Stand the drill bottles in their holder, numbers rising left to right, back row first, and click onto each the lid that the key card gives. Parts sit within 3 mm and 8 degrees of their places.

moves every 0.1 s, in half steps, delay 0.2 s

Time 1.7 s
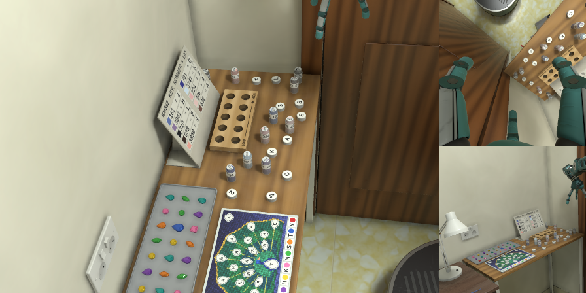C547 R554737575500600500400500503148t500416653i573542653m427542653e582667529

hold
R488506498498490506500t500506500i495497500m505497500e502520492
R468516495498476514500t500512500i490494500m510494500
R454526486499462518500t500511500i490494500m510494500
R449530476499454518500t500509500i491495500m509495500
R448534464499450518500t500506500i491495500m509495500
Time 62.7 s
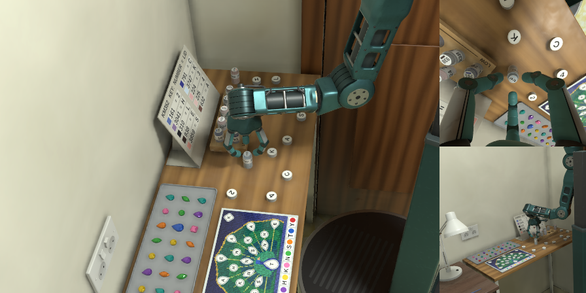C547 R491797518500600500501500400039t500472653i524514653m476514653e557741512

R500538500t500505500i495497500m505497500
R500530500t500505500m505497500
R500516500t500505500i495497500m505497500
Rt500505500i495497500m505497500
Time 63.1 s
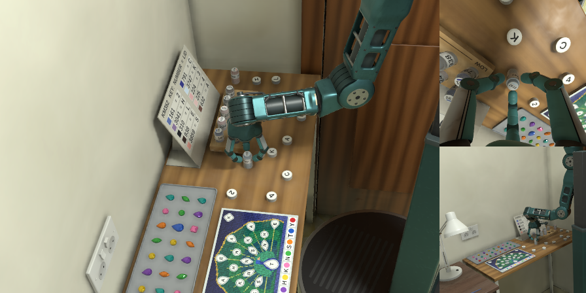C547 R492805518500600500501500400030t500476653i520512653m480511653e556741512

Rt500505500i495497500m505497500
R500498500t500503500i497498500
R500498500t500504498i494496497m506496497
R500492500t500508496i489493493m511493493
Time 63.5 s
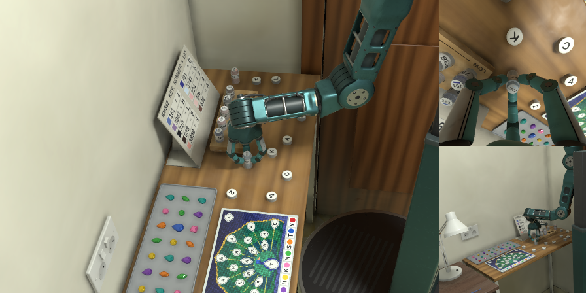C547 R491805518500600500501500400023t500480653i517510654m483510654e556741512

R500474500t500511494i485491491m515491491
R501452502
R501432511
R501422525500502500500
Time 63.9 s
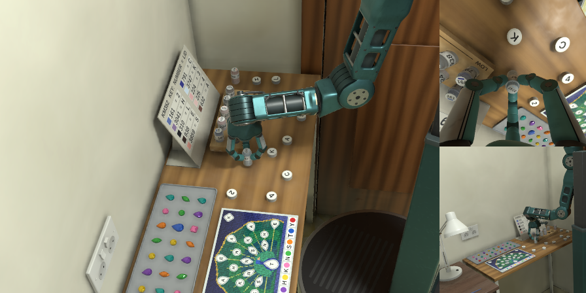C547 R491799518500600500501500400021t500481652i516509652m485509653e557742512

R499434554500506500500
R498454583501510498500
R497476599501512498500
R498492604502510501500
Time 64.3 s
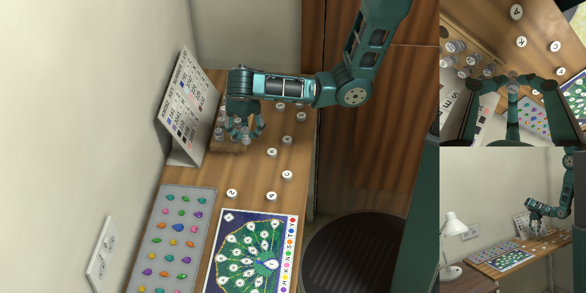C547 R491785530500600500496499400021t500481652i516509652m485509653e555741514

R498500604502508501500
R498500604502508501500
R499502606502506501500
R499508602502504501500
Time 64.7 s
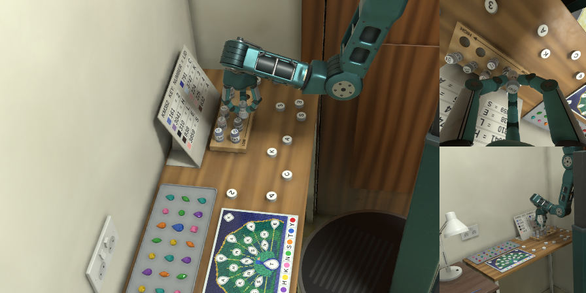C547 R491784552500600500489499401021t500481652i516509652m485509653e552740520

R499530579500504500500
R499552554
R500558527
R500550508
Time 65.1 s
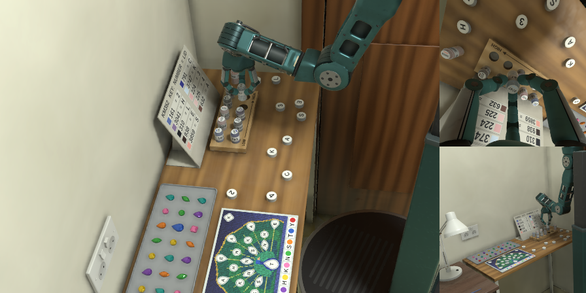C547 R491791570500600499487499401021t500481652i516509652m485509653e548739526

R501528498
R499508498502500501500
hold
R500500500
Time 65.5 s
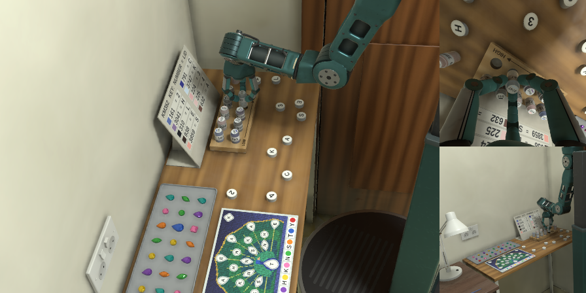C547 R491797571500600500487500401021t500481652i516509652m485509653e548739527

hold
R501506498
R499510498
R500516500
R500518500t500508497i490494495m510494495
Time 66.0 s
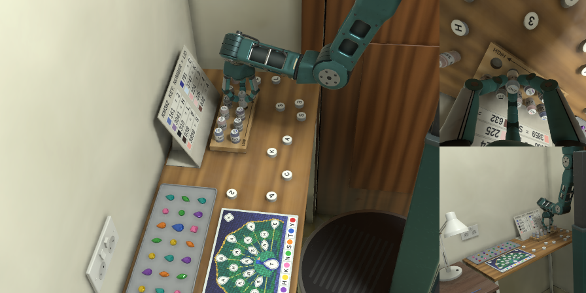C547 R491798571500600500487500401021t500481652i516509652m485509653e549739526

R500520500t500503499i496498498m504498498
R500520500t500499500i501500500m499500500
R500512500t500499500m499501500
Rt500498500i501501500m499501500
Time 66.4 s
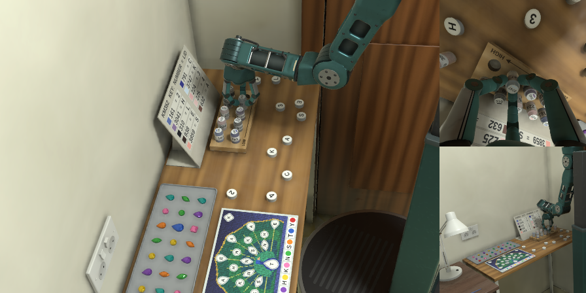C547 R490802571500600500487500401022t500480652i517510653m484509653e548738527

Rt500498500i502501500m498501500
Rt500495500i504502500m495503500
Rt500496500
Rt500498500
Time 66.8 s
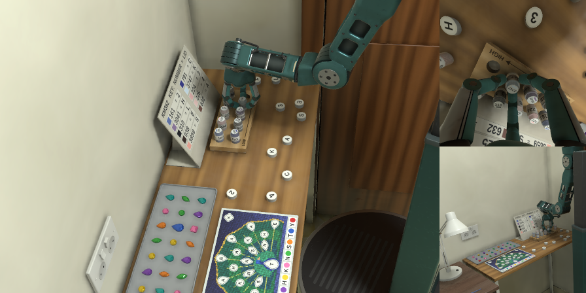C547 R490803571500600500487500401028t500477652i519511653m481511653e548738527

R500496500
R500480500
R499460504t500498500i502501500m498501500
R498450520500496500500t500497500
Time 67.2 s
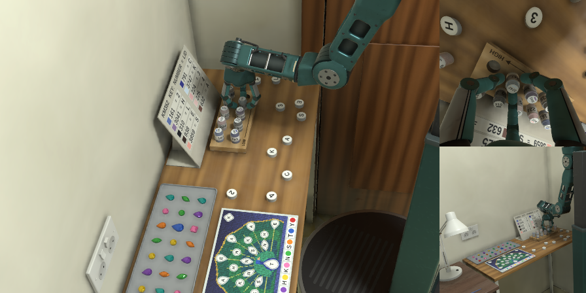C547 R490802571500600500487500401034t500475652i522513653m478513653e548738527

R494452540500494500500i502501500
R491472566500490500500t500499500
R489490586500488500500
R488498595500486500500
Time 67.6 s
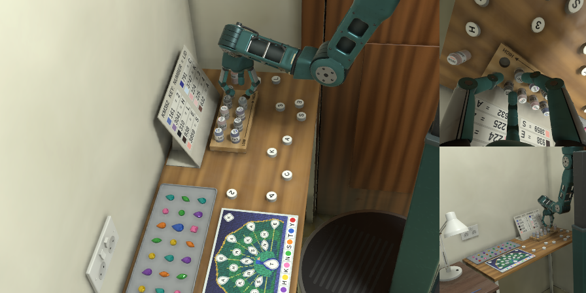C547 R489793579499600500491500400039t500472652i524514653m476514653e546737530

R488500595500484500500
R489502586500484500500
R490506576502486501500
R493518552502490501500
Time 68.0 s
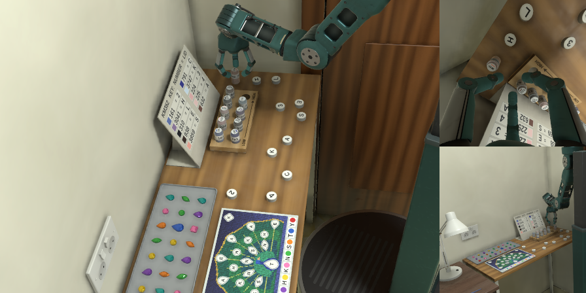C547 R487793599500600499502499400039t500472652i524514653m476514653e539731542

R496528528502494501500
R499520510
R499506502
hold
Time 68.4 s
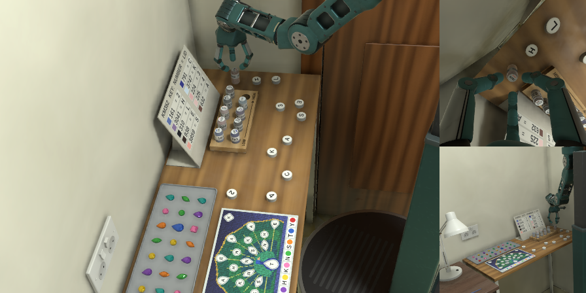C547 R486797607500600500508500400039t500472652i524514653m476514653e536727548

hold
R502520501
R502538501t500503500i497498500m504498500
R500540500t500505500i495497500m505497500
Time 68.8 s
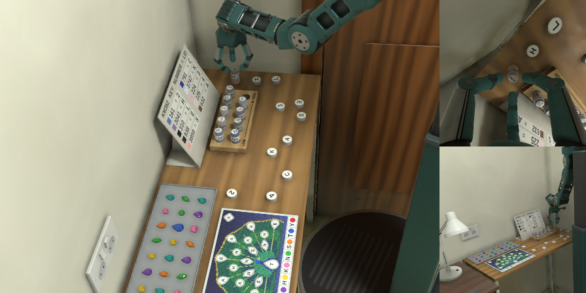C547 R486799607500600500508500400039t500472652i524514653m476514653e536727548

R500532500t500505500m505497500
Rt500505500i495497499m506497499
Rt500505500i495497499m506497499
Rt500505500i495497500m505497500
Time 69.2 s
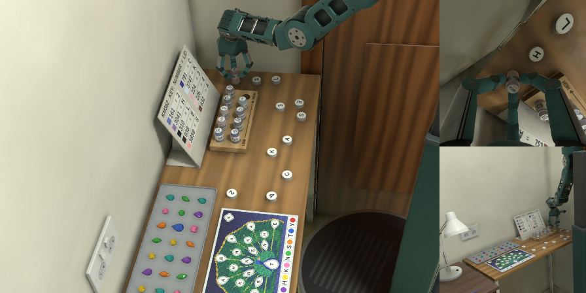C547 R486805607500600500508500400027t500478652i519511653m482511653e535725549

R501498498t500501500i499500500m501499500
Rt500504498i494497497m506496497
R498494499t500508496i489494494m512493493
R500476500t500511495i486492492m514492492
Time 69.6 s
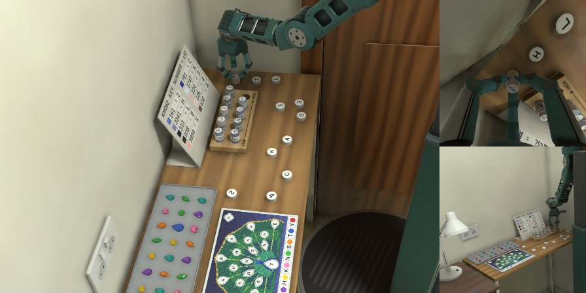C547 R486805607500600500508500400023t500480653i517510653m484509653e535726549

R501458496
R506448479500496500500
R514448454500492500500
R521466429500490500500
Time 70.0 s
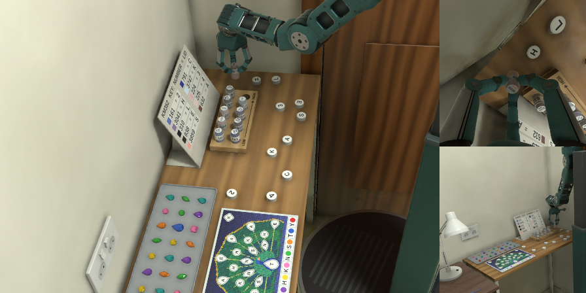C547 R486797605500600500509500400021t500481652i516509652m485509652e538729546

R524486413498488499500
R524498411499486498500
R523504423499486498500
R514522452
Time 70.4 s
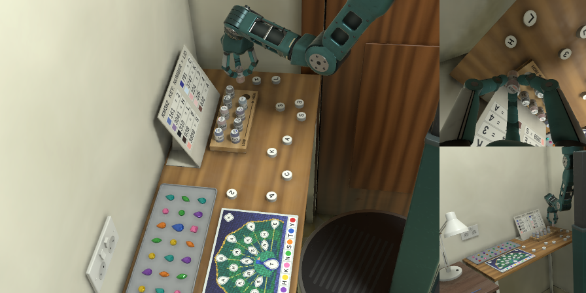C547 R491792588500600501518501402021t500481652i516509652m485509652e548737533

R506534481500496500500
R501526496
R499510502498500501500
hold
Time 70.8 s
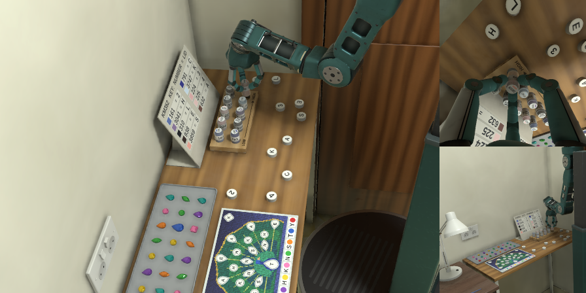C547 R493797582500600501522501402021t500481652i516509652m485509652e553739529

R500498500500500500500
hold
hold
R498506501
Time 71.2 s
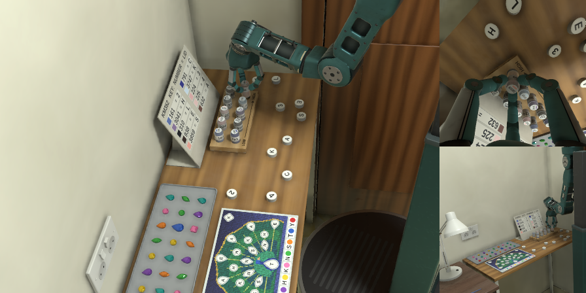C547 R493797582500600500522500402021t500481652i516509652m485509652e552739529

R497512503
R498516501
R500518500t500507497i491495496m510494495
R500520500t500503499i497498499m504498499
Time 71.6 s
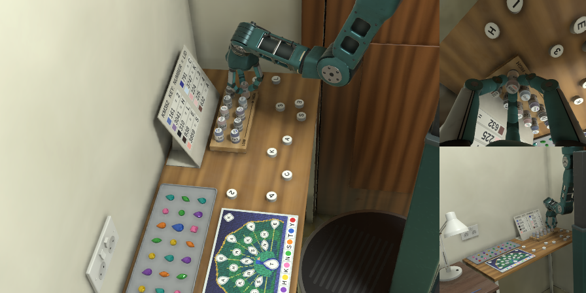C547 R493799582500600500522500402021t500481652i516509652m485509652e552739529

R500520500t500499500i501500500m499500500
R502512501t500499500m499501500
Rt500498500i501501500m499501500
Rt500498500i502501500m498501500
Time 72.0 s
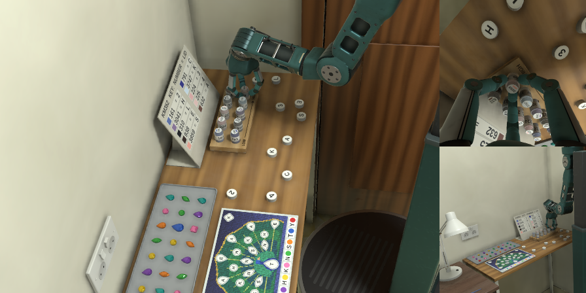C547 R493803582500600500522500402024t500479652i518510652m483510653e552739530

Rt500496500i504502500m497502500
Rt500497500
Ri502501500m497502500
R500496500
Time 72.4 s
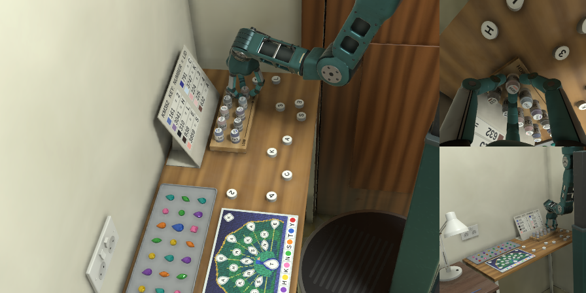C547 R493803582500600500522500402031t500476652i521512652m480511653e552739530

R500476500
R497454495t500498500i502501500m498501500
R495450467500504500500t500497500i503502500m497502500
R490458436500506500500
